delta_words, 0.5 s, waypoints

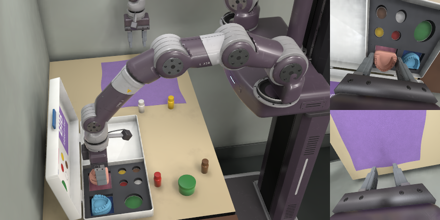R -107 977 1483, -1 100 0, -99 -1 -14, 44. L -190 1033 864, 0 100 0, 16 0 -99, 61. Base. Camera 1088, 0 67 74, 100 0 0

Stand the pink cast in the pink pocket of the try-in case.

R away 1 tipaway 0 L down 3 tipaway 0 close 5 B500500500
